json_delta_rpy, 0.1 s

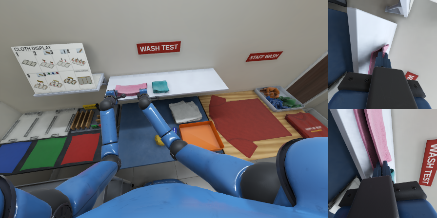R 743 80 1187, 92 10 -37, 37 3 93, 7. L 751 291 1186, 93 5 -38, 37 2 93, 3. Base. Head -6 52. Camera 105 -8 1761, 61 -7 -79, -11 -99 0

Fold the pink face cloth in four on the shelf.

{"right": {"position": {"x": 0.2, "y": 0.0, "z": 1.2}, "rotation": {"roll": -0.3, "pitch": -0.2, "yaw": 0.0}, "grip": 0.23}, "left": {"position": {"x": 0.7, "y": -0.1, "z": 1.0}, "rotation": {"roll": 0.0, "pitch": 0.1, "yaw": -0.2}, "grip": 0.15}}
